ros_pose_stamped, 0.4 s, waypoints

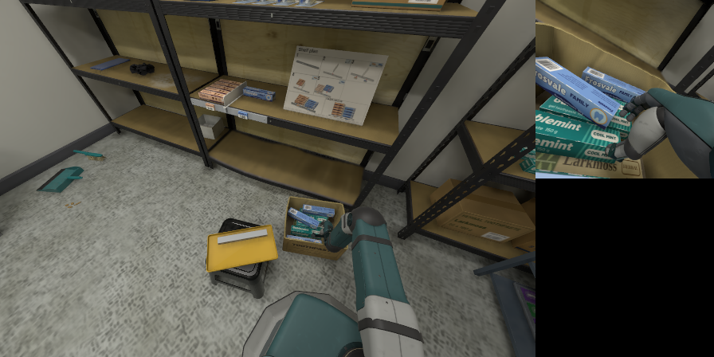R 578 235 117, 11 27 -96, 99 10 14, 56, tips 15 10 124, 24 79 125, 4 83 126. Base. Head 35 49. Camera 4 218 1129, 54 38 -75, 58 -81 0
pose: {position: {x: 0.5784, y: 0.2349, z: 0.1167}, orientation: {x: -0.658, y: -0.739, z: -0.137, w: 0.049}}
gripper: {position: 0.0556}
thumb: {thumb_x: 0.0155, thumb_y: 0.0105, thumb_z: 0.1245}
index: {index_x: 0.0237, index_y: 0.0791, index_z: 0.1253}
middle: {middle_x: 0.0040, middle_y: 0.0830, middle_z: 0.1255}
base: {forward: 0.0000, left: 0.0000, turn_left: 0.000}
head: {pan: 0.618, tilt: 0.849}

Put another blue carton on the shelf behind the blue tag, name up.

pose: {position: {x: 0.5846, y: 0.2735, z: 0.1599}, orientation: {x: -0.653, y: -0.737, z: -0.159, w: 0.069}}
gripper: {position: 0.0567}
thumb: {thumb_x: 0.0156, thumb_y: 0.0101, thumb_z: 0.1245}
index: {index_x: 0.0219, index_y: 0.0823, index_z: 0.1260}
middle: {middle_x: 0.0040, middle_y: 0.0828, middle_z: 0.1255}
head: {pan: 0.617, tilt: 0.849}
